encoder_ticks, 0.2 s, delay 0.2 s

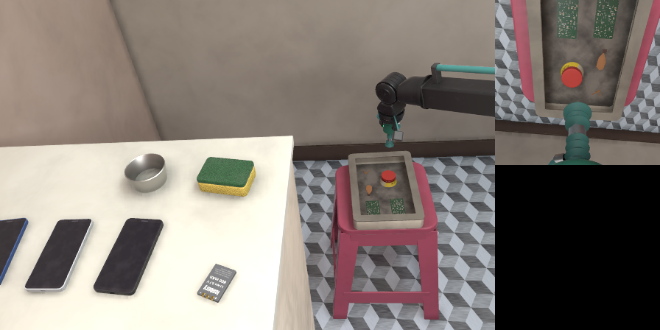R joints -33 76 198 198 0 -76 33, 762 465 655, 0 0 -100, 0 100 0, 40. Torso joints 555. Camera -210 936 1583, 75 -5 -66, -20 -97 -16
1671,2917,198,198,2049,1179,2425,40,555

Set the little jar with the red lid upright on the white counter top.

1695,2860,218,218,2048,1236,2401,40,555
